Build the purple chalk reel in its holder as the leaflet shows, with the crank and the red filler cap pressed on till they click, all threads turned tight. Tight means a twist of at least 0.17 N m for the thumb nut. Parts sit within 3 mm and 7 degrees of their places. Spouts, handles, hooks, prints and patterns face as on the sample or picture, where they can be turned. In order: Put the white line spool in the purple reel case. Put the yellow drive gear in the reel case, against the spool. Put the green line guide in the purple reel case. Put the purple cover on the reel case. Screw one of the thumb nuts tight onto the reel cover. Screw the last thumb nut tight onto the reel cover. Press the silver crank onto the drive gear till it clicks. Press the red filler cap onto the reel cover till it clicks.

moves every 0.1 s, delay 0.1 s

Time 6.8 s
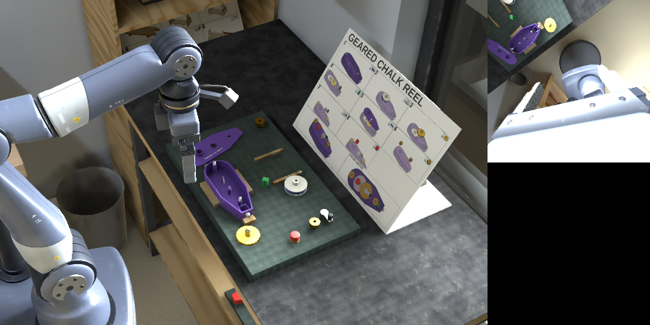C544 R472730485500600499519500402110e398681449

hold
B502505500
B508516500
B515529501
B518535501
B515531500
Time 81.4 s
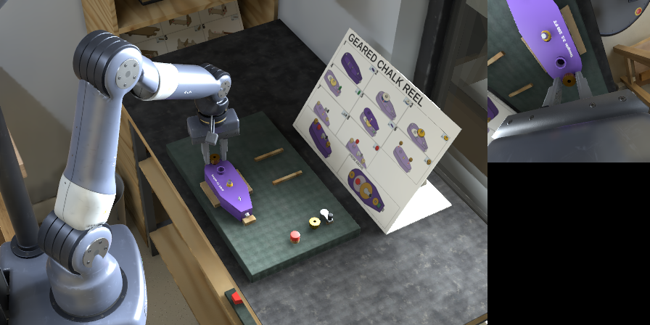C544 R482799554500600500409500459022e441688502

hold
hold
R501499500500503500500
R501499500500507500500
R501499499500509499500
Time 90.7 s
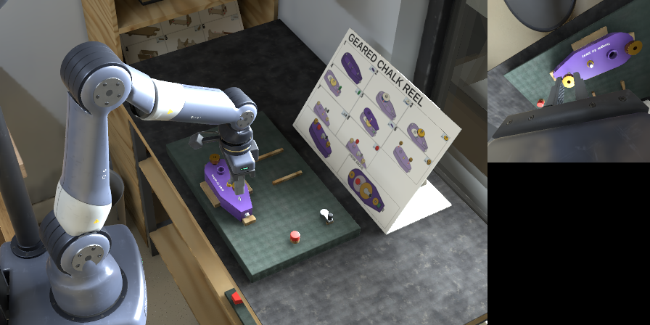C544 R496792524500600501469499595021e439684486

R503504500
R502504500
R500504499
R499504499
R499504499
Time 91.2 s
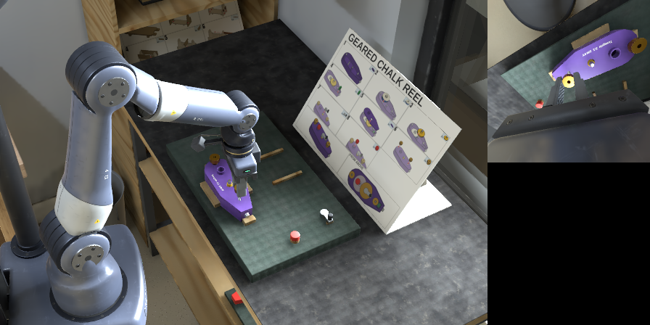C544 R497794524500600501469499595021e440684487

R500504499
R500504499
R500504499
R499504499
R499504499
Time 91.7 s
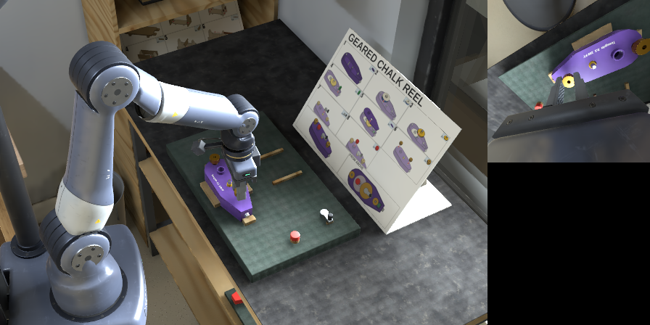C544 R497797524500600501469499595021e442685488

R500503499
R500502499
hold
hold
R500500500500523500505
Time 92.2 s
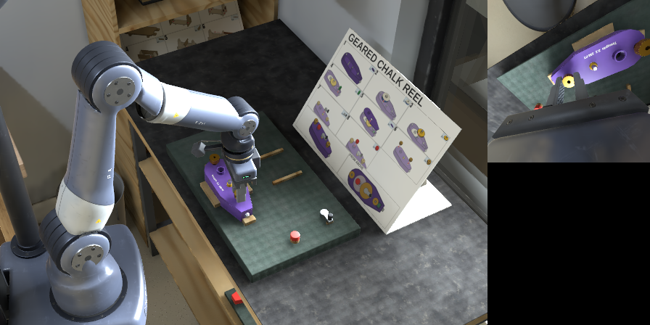C544 R497798524500600500469500595021e443685489

R500500500500546500500
R500500500500554500500
R500500500500556500500
R500500499500555500500
R500500499500556500500
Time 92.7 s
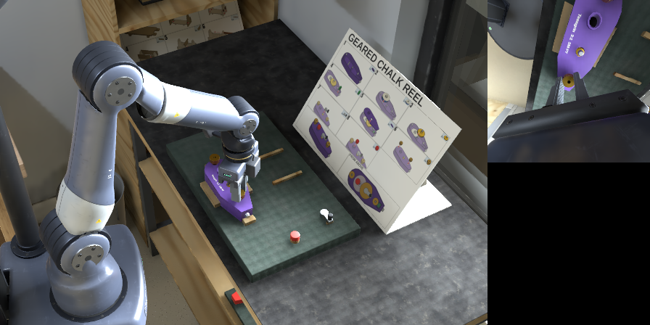C544 R497798524500600500560500580021e443685489

R500500499500556500500
R500500499500555500500
R500500499500555500500
R500500499500556500500
R500500499500555500500
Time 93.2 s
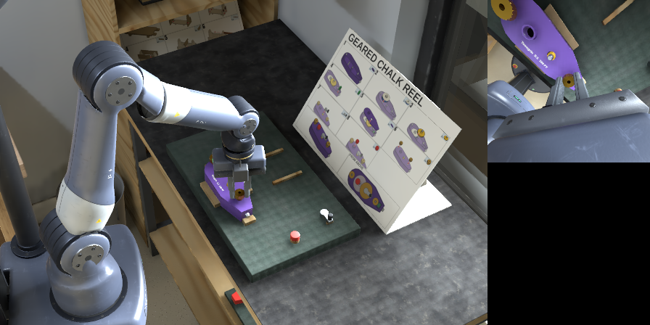C544 R497798524500600500599500490021e443685489

R500500499500556500500
R500500499500555500500
R500500499500555500500
R500500499501555500500
R500500499501556500500
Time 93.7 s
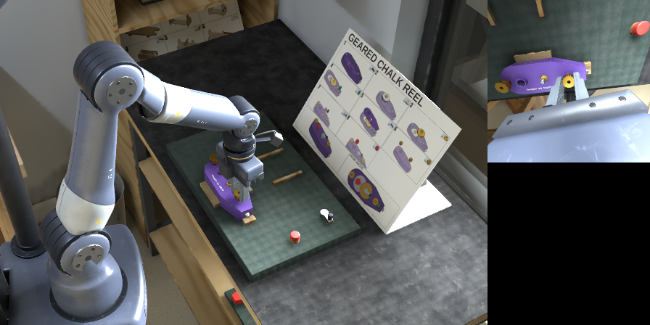C544 R497798524500600500542500409021e443685489

R500500499500555500500
R500500498500555500500
R500500498501556500500
R500500499500556500500
R499500499500555500500
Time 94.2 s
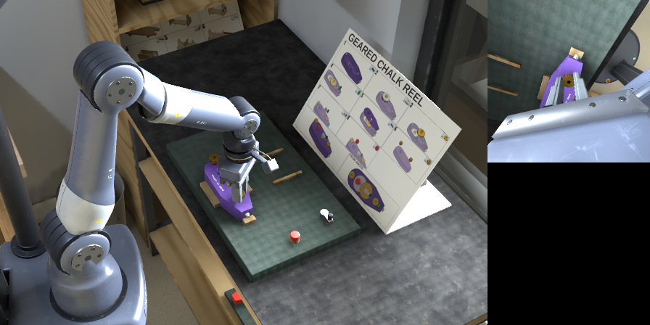C544 R497798524500600499443499418021e443685489

R499500499501555499500
R499500498500556500500
R499500499500556500500
R500500499500555500500
R500500499500555500500
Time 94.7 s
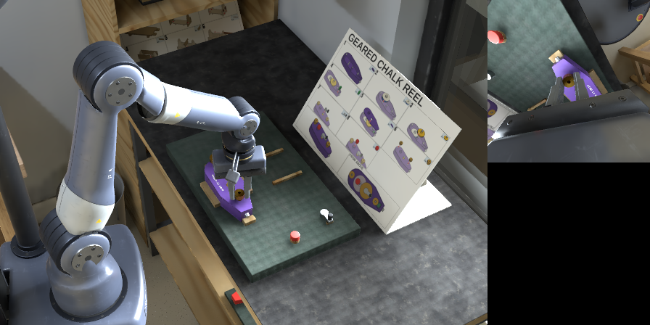C544 R497798524500600500400500507021e443685489

R499500499500555499500
R499500499500552499500
R500500499500532500500
R500500499500512500500
hold
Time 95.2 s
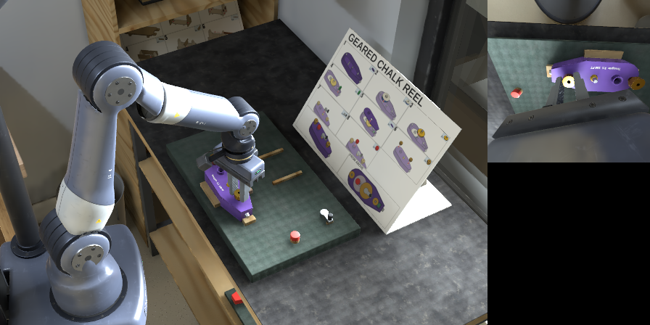C544 R497798524500600500428500570021e443685489

hold
R500500499500477500510
R501500499500454500508
R501500499500445499500
R501500499500445499500
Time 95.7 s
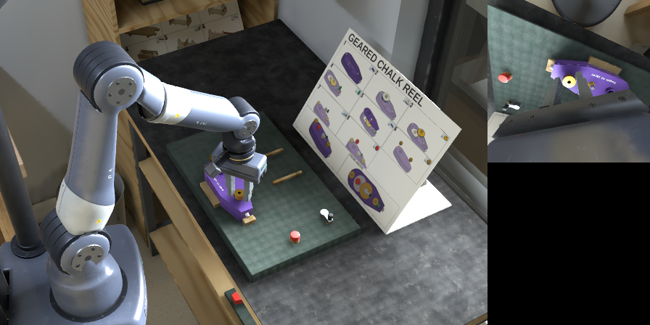C544 R497798524500600500403500523029e443685489

R500499499500444500500
R500499500500444500500
R500499500500445500500
R500500500500445500500
R500500500500445500500
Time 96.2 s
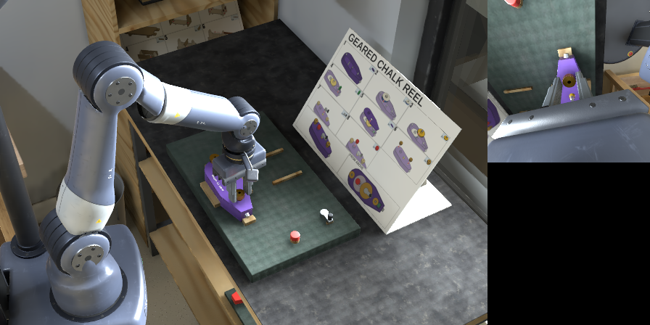C544 R497798524500600500431500428029e443685489

R500499500500444500500
R500499500500444500500
R500499500500444500500
R500500500500444500500
R499500499500445500500
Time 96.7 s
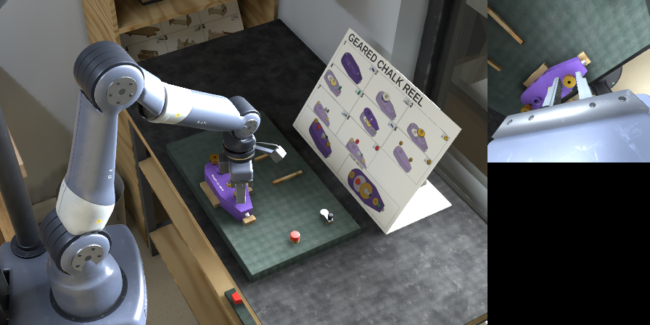C544 R497798524500600500528500404029e443685489

R499499499500444500500
R500499499500445500500
R500499500500445499500
R499500499500444499500
R499500499500443500500
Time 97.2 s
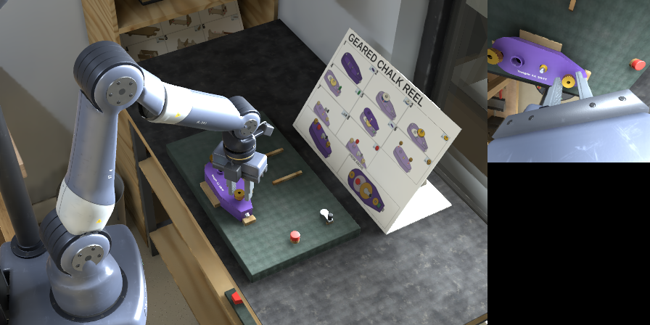C544 R497798524500600500597500475029e443685489

R500500499499444500500
R500499499500445500500
R499499499500444500500
R499499499500444500500
R499500499500444500500
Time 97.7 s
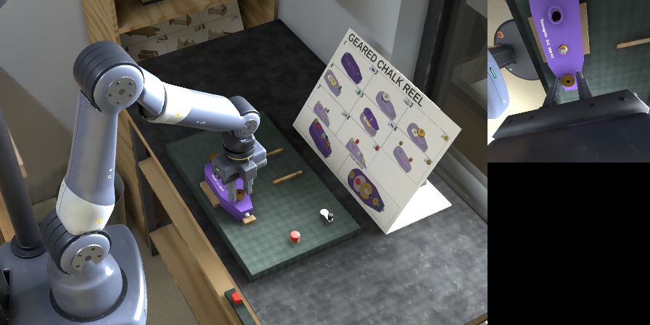C544 R497798524500600500570500571029e443685489

R500499499500444500500
R500499499500445499500
R500499499500444499500
R500500499500452500487
R500500499500491500500
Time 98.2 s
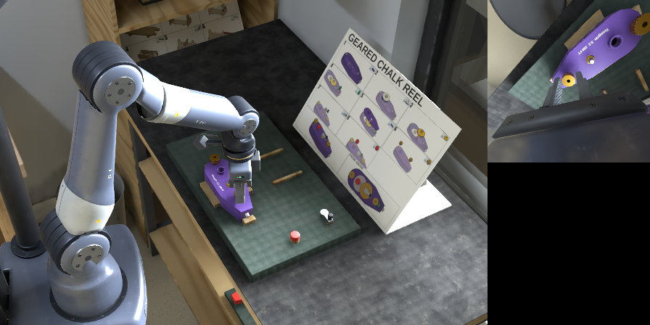C544 R497798524500600500478500598029e443685489

R500500499500532500500
R499499499500552500500
R500499500500556500500
R500499500501556500500
R500499500501555500500
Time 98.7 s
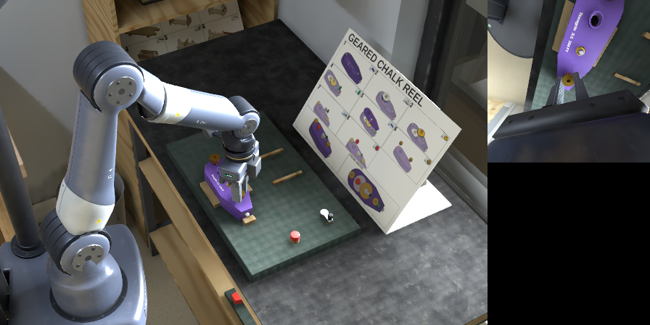C544 R497798524500600500558500582021e443685489

R499499499500555500500
R499499499500556500500
R500499499501557500500
R500500499501555500500
R500500499500555500500
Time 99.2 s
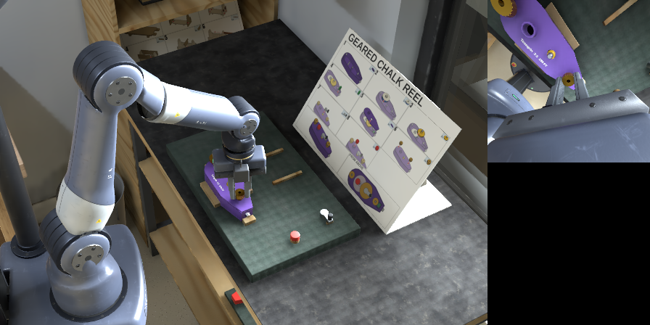C544 R497798524500600500600500492021e443685489

R500499500500556500500
R500499500501556500500
R500499499501557500500
R500499499500557500500
R500499499500555500500
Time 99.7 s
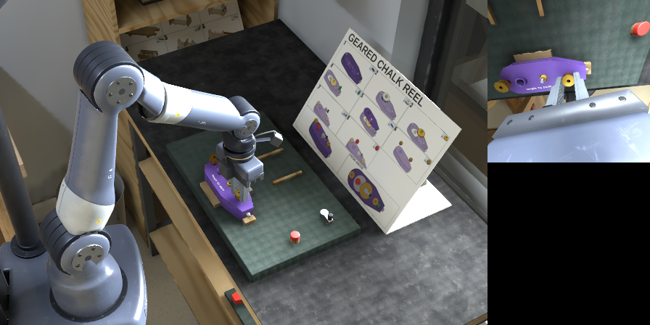C544 R497798524500600499543500410021e443685489

R499500499500556500500
R499500499500556499500
R500499499500556499500
R500499499500556500500
R500499499500555500500
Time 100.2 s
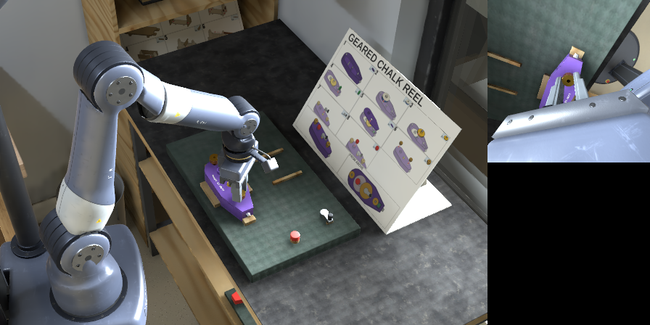C544 R497798524500600499444499417021e443685489

R500499499500556500500
R500500498500556500500
R499500498500555500500
R499499498500556499500
R499499498500556500500
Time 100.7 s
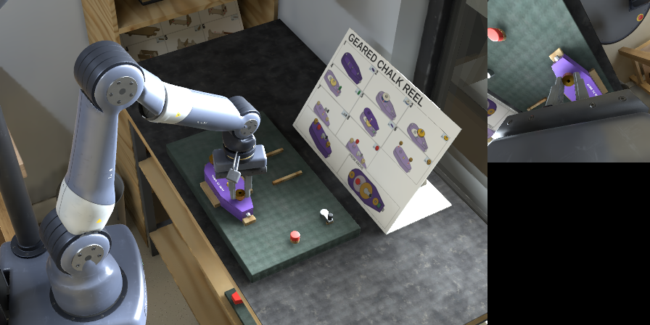C544 R497798524500600500400500507021e443685489

R500500499500555500500
R500500499500552500500
R500499499500533500500
hold
hold
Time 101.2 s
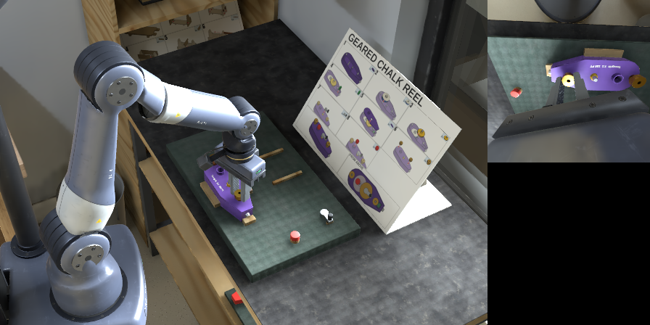C544 R497798524500600500429500570021e443685489

hold
R499499499500477500510
R500499499500454500508
R500499499500445499500
R500500499500444499500
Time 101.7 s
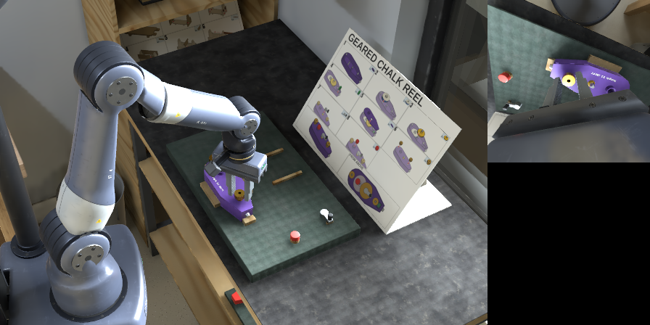C544 R497798524500600500403500523029e443685489

R499500499500445500500
R499500499500444500500
R500499499500444500500
R500499499500445500500
R499500499500445500500
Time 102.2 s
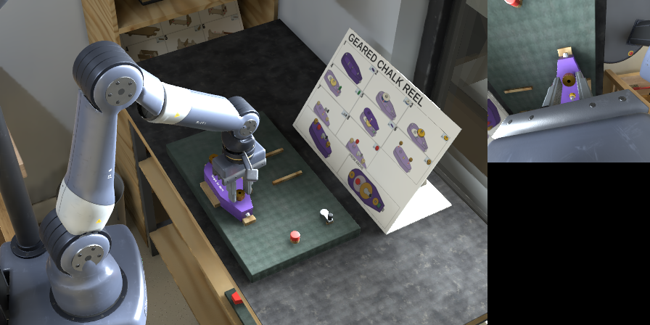C544 R497798524500600500431500427029e443685489

R499500499500445500500
R500499499499444500500
R500499499499444500500
R500500500500445500500
R500500499500444500500
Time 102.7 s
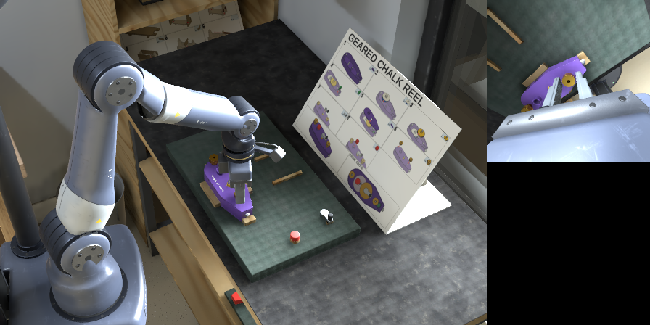C544 R497798524500600500528500404029e443685489

R500499499500445500500
R500499499500445500500
R500499499500444500500
R499500499500444500500
R499499500500444500500
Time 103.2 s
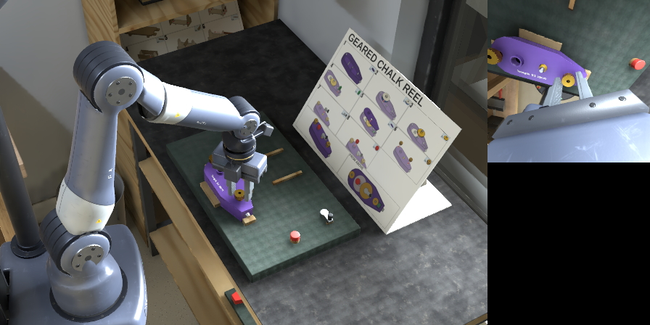C544 R497798524500600500597500475029e443685489

R500499500500444500500
R500499499500444500500
R500500499500445500500
R500500499500444499500
R500500499500444499500
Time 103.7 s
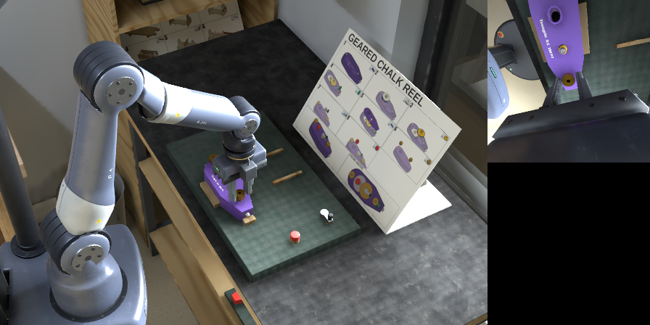C544 R497798524500600500571500571029e443685489

R499499499500444500500
R499499500500444500500
R500499500500445500500
R500500499500451500487
R500500499500490500500
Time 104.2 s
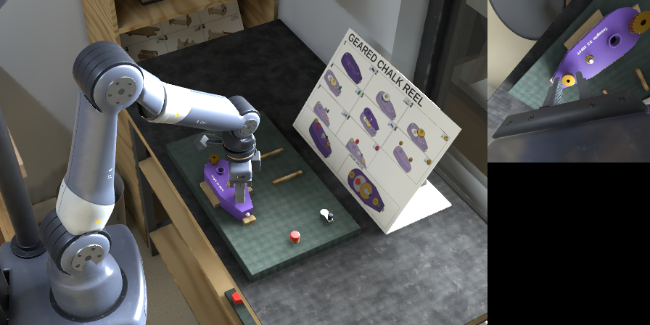C544 R497798524500600500486500599029e443685489

R499500499500532500500
R499499499500551500500
R500499499500556500500
R500499499500556500500
R500499499500556500500
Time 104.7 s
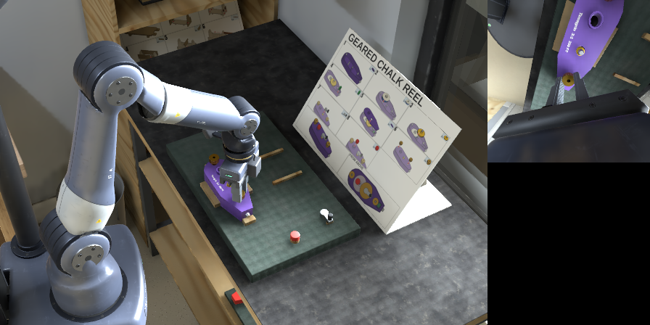C544 R497798524500600499557501582021e443685489

R499499500500556500500
R499499500500556500500
R500499499500556500500
R500500499500556500500
R500500499501555500500
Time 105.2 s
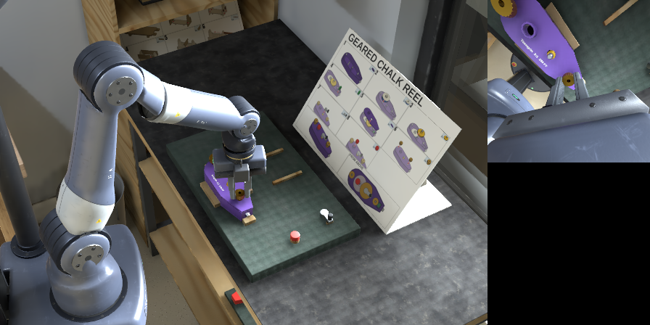C544 R497798524500600499600500491021e443685489

R500499499500555500500
R500499499500555500500
R500499499500556500500
R499499499500556500500
R500499499500556500500
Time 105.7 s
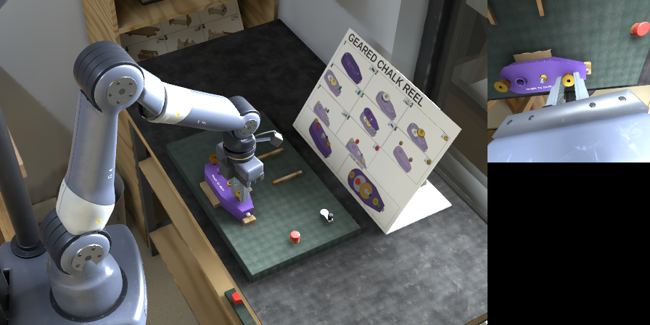C544 R497798524500600499543500410021e443685489

R500500499500556500500
R500500499500555500500
R500499499500555499500
R500499499500555499500
R500499499500555500500
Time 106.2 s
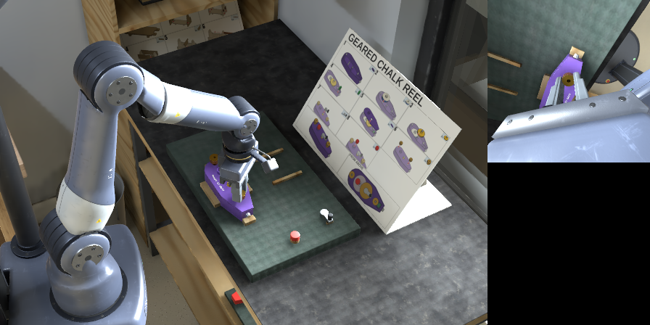C544 R497798524500600500444500417021e443685489

R500499499500556500500
R500499499500556500500
R500499498500555500500
R499499498500555500500
R499499498500556499500
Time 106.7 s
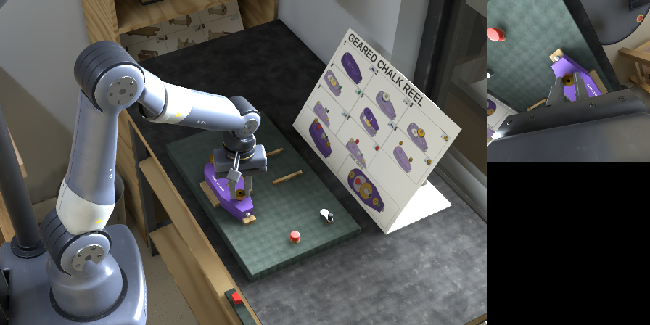C544 R497798524500600499400500506021e443685489

R499499499500556500500
R500499499500552500500
R500500499500532500500
R500499499500512500500
hold
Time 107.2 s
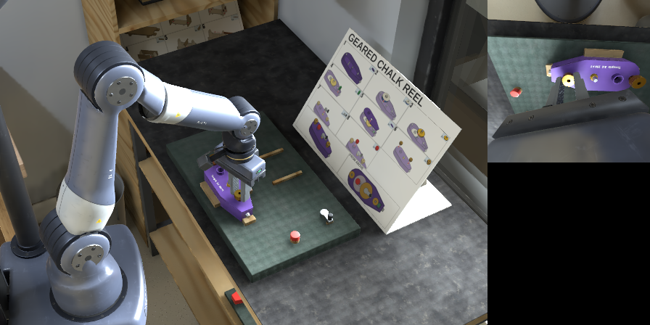C544 R497798524500600499428500570021e443685489

hold
R500499499500477499510
R500499499500454499508
R500499499500445500500
R499500499500444500500
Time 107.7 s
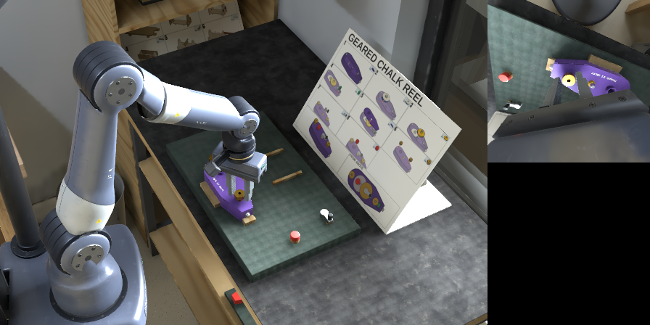C544 R497798524500600500403500523029e443685489

R499500499500445500500
R500500499500444500500
R500500500500445500500
R500499499500444500500
R499499499500445500500
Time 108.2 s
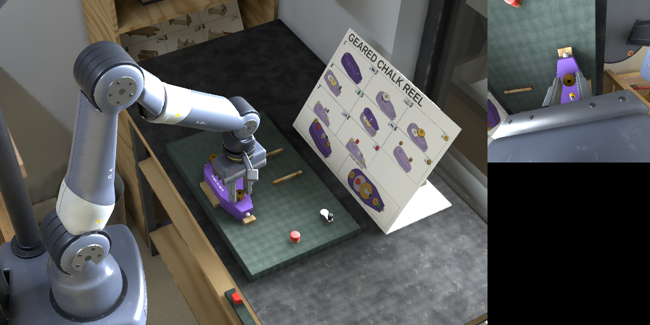C544 R497798524500600500424500436029e443685489

R500499499500444500500
R500500499500445500500
R500500499500444500500
R499500499500444500500
R499499499500444500500
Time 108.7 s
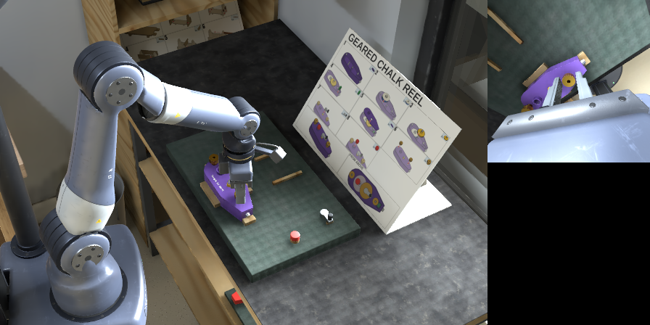C544 R497798524500600500527500404029e443685489

R500499499500444500500
R500499500500444499500
R500500500500444499500
R500500499499444500500
R500500499499444500500
